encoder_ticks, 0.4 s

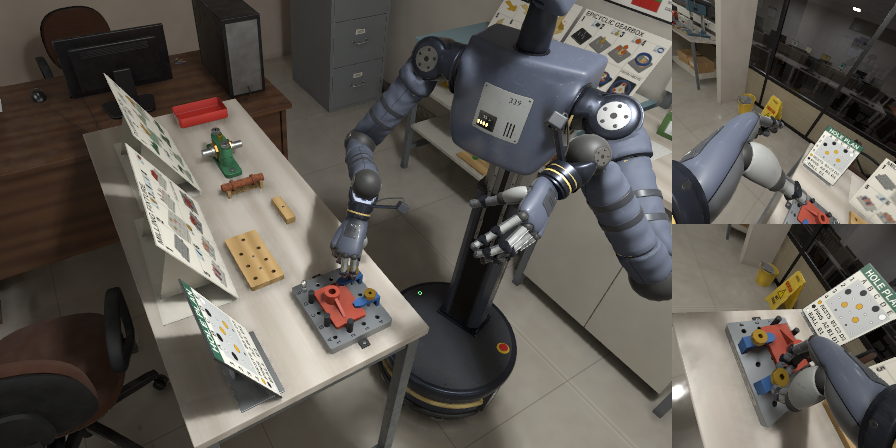R joints 18 28 -36 113 20 -74 25, 493 -117 82, 0 1 -100, 94 34 1, 22, tips 15 27 124, 24 65 125, 6 64 125, -10 43 56, -22 42 51. L joints 43 42 -18 137 40 -90 102, 517 165 436, 46 -69 -56, -84 -55 -1, 96, tips 15 12 123, 21 -106 124, 4 -106 125, -13 -107 122, -28 -104 102. Torso joints 820. Camera 1145 386 995, -56 -48 -68, -68 74 3
2253,2370,1636,3338,2277,1206,2330,22,15,27,124,24,65,125,6,64,125,-10,43,56,-22,42,51,2542,2530,1847,3603,2505,1019,3211,96,15,12,123,21,-106,124,4,-106,125,-13,-107,122,-28,-104,102,820

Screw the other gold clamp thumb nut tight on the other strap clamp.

2225,2247,1636,3333,2011,1037,2590,7,16,37,121,23,59,123,6,60,123,-11,42,56,-21,42,51,2540,2530,1847,3603,2504,1021,3211,96,15,12,123,21,-106,124,4,-106,125,-13,-107,122,-28,-104,102,821
